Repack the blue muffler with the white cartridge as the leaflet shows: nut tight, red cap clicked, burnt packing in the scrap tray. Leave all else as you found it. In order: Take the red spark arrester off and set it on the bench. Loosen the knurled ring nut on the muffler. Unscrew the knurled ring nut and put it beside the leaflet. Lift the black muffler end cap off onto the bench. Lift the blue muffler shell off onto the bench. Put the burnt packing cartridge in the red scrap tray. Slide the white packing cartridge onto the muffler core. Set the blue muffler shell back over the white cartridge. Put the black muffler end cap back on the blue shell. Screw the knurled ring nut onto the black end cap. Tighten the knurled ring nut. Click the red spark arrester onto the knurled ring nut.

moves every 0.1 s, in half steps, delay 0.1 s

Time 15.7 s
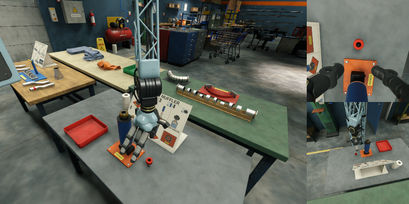C533 R497626368501600500439501420049t500463676i530625657m500535678r470625657e480444385

R455408533499514502500
R450414535499514502500
R445418539500514503500
R440426542500514503500
R435436546500514500500
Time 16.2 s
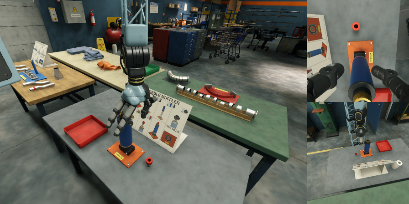C533 R485602377501600500429500430049t500463676i530625657m500535678r470625657e475417372

R435456546500514500500
R443488542499510502500
R461514528499508502500
R482526514500506503500
R492524507502504501500
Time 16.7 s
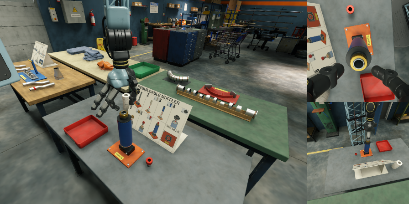C533 R470593387501600500421500438049t500463676i530625657m500535678r470625657e464410374

R499514502
R500504500
hold
hold
R500516500
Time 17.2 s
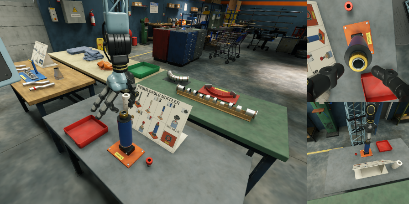C533 R469597388500600500420500440049t500463676i530625657m500535678r470625657e462413378

R498534499
R500538500
R500530500t500501500m500499500
R501518498t500505500m500495500
R501508498t500508500m500492500
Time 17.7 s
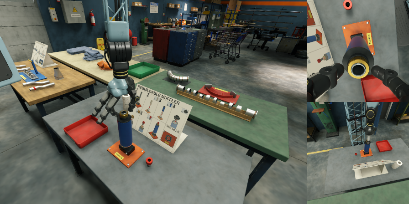C533 R469604388500600500420500440049t500463676i530625657m500535678r470625657e460420386

Rt500511500m500489500
Rt500502499m500496499
Rt500510497i500497502m500482494r500495504
Rt500521492i500494505m500466485r500493506
Rt500528488i500493506m500457479r500493506
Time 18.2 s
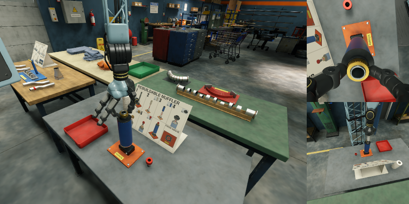C533 R469605388500600500420500440037t500469675i530622659m500529678r470622659e459421387

Rt500527489i500492506m500458480r500492506
Rt500529488i500492506m500456479r500492506
Rt500528489i500492506r500492506
Ri500492505r500492505
Rt500524492i500492505m500463485r500492505
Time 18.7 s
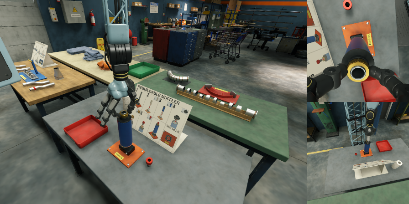C533 R469605388500600500420500440035t500470675i530612667m500528677r470611668e459421388

R499498502500478500500t500518494i500492505m500471489r500492505
R499498502500436500500t500512497i500492505m500479494r500492505
R500498500500406500500t500514496i500492505m500477492r500491504e471502518
R500498500500396500500t500517495i500495502m500472490r500495503
R500498500500398500500t500521493i500499500m500468487r500497501
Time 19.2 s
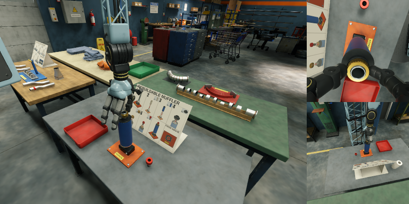C533 R469605388500600500460500408036t500470675i530599675m500529677r470598675e456421389

R500498500500400500500t500524492m500464485r500497501
R500498500501404498500t500528489i500498501m500458480r500498500
R498498499501408498500t500529488m500456479r500498501
R498498499500410500500i500497501
R501498498500412500500
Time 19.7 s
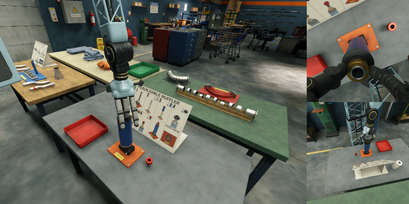C533 R469605388500600500549500413035t500470675i530597676m500528677r470595676e439425400

R501498498501414498500i500499500
R500498497501416498500
R501498498500416500500
R501498498500414500500e460518520
R501498498500414500500
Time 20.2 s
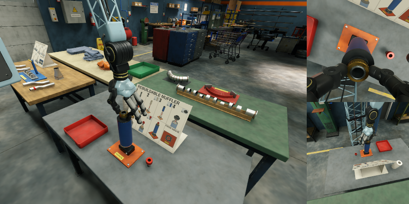C533 R469605388500600500597500476034t500470675i530595676m500528677r470594677e427429406

R501498498500416500500
R502498497500416500500
R502498497500414500500e466520514
R504498498500414500500
R504498498500414500500
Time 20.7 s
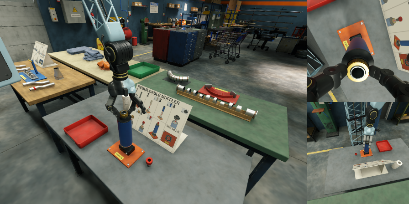C533 R468605388500600500584500554034t500470675i530595676m500528677r470594677e417435411

R504498498500416500500e467520513
R504498498500416500500
R504498498500414500500
R504498498500414500500
R506498499500414500500e469522511
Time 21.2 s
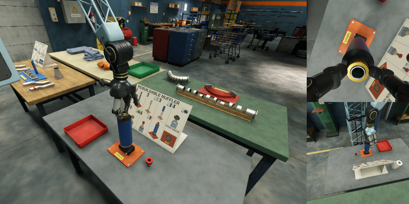C533 R468605388499600500518500598034t500470675i530595676m500528677r470594677e409440414

R504498501500414500500
R504498501501416498500
R504498501501418498500
R504498501498442499500
R504498501498472499500
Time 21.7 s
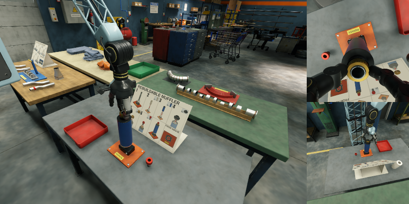C533 R468605388499600500444499583034t500470675i530595676m500528677r470594677e402446417

R504498501500486500500e494506501
R504498501500490500500
R504498501501490498500
R504498501501490498500
R504498501500490500500
